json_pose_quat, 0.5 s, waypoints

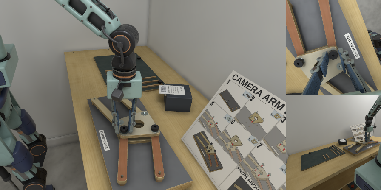R 447 -406 99, 0 0 -100, -97 23 0, 30. Base. Camera 302 -897 541, 33 78 -53, 93 -36 5
{"arm": {"position": [0.447, -0.406, 0.099], "rotation": [0.002, 0.622, -0.783, -0.002], "gripper": 0.030}, "base": [0.000, 0.000, 0.000]}

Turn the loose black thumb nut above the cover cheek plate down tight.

{"arm": {"position": [0.447, -0.406, 0.098], "rotation": [-0.002, 0.293, -0.956, -0.003], "gripper": 0.015}, "base": [0.000, 0.000, 0.001]}
